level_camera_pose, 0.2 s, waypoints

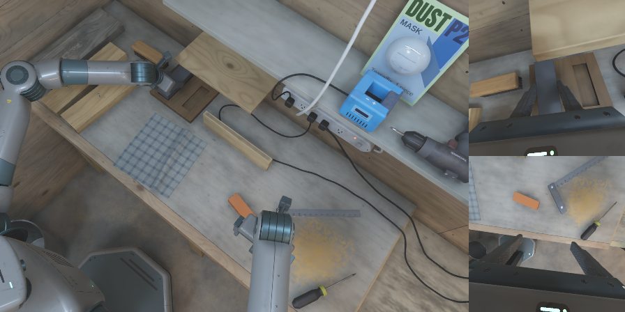R 119 962 133, 0 100 0, 79 0 -61, 128. L -169 1136 789, 28 82 50, 79 10 -61, 55. Base. Camera 1193, 5 92 38, 100 -6 0
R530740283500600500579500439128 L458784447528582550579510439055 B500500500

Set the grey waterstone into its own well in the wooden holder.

L458784447528582550579510439045
